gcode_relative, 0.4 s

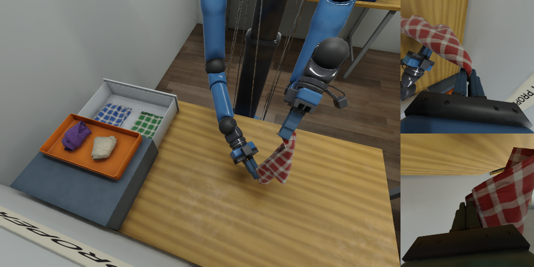R 592 141 161, 64 73 -25, -75 66 0, 6. L 561 159 419, 72 -18 -67, 68 1 73, 10. Base. Camera 909 60 885, -49 -22 -84, -35 94 -4

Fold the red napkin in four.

T1 G91 G1 X0.0 Y0.0 Z0.0 A0.0 B0.0 C0.0 S4.0
T2 G91 G1 X0.0 Y0.0 Z0.0 A0.0 B0.0 C0.0 S7.7
